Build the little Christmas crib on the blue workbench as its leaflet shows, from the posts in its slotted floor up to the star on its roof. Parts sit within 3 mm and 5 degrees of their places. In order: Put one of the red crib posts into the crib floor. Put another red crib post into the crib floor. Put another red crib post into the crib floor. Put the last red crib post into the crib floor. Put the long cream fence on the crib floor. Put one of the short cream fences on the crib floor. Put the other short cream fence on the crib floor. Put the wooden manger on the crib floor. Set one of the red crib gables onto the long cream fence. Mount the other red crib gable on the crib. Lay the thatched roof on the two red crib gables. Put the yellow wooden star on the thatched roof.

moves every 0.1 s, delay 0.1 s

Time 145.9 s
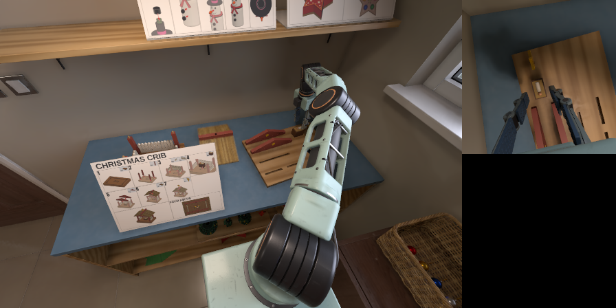C551 R590666435516598506537500407052e564578347 E486551

R503526502500501500500
R503521502
R502517501
R502513501500500500460
R501507500500500500460
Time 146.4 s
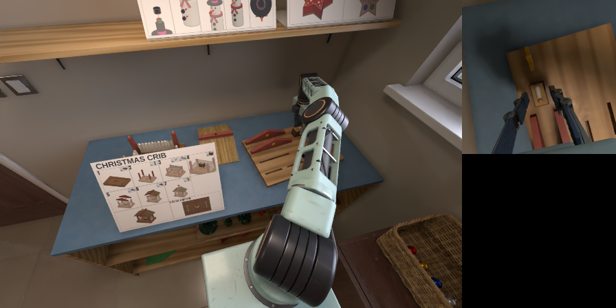C551 R591678436516598506536499407052e562588349 E486551

R500502500500500500460
R500499500501500499460
R500500500500500499490
R501500500500500500490
R499499500500500501490
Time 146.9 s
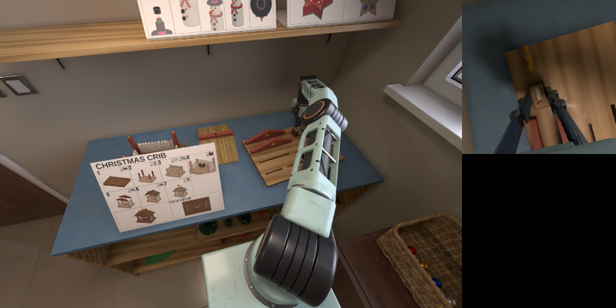C551 R591679436517598506536499407035e562588349 E486551

R496491497500500500500
R491484494
R484477489500500498500e512463490
R477475484e509455487
R466473480500500498500e501449486
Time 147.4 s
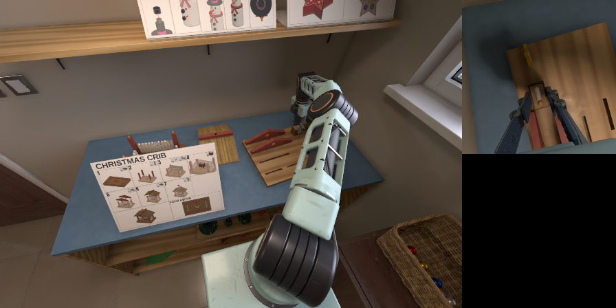C551 R586671433519598506536499407035e566571344 E486551

R456473478501501497500e493449487
R448476477502502497500
R444480477502502498500
R442485478502501500500
R442488478501501500500
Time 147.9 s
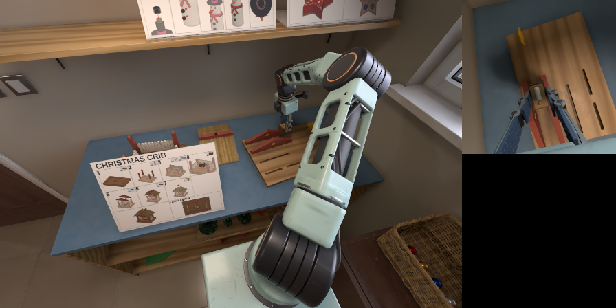C551 R560659421524597511534502406035e558546337 E486551

R441490478501502501500e477478495
R439491478501502502500e477482496
R440492479501502502500e476484497
R440492479501502502500e474486498
R440492479500502502500e473488498
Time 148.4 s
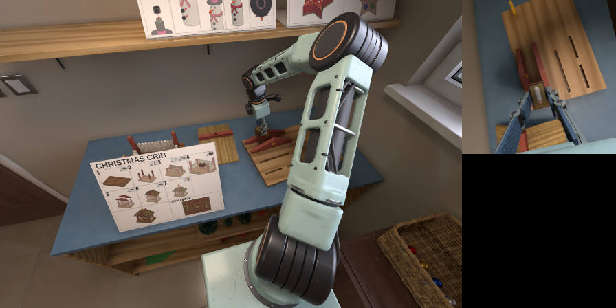C551 R528654409522597513531506405035e544535335 E486551

R439492478500502502500e473490498
R439491478501502502500e473492498
R440491479501502502500e473494499
R441491479500502502500e473496500
R439490480500502502500e472498500
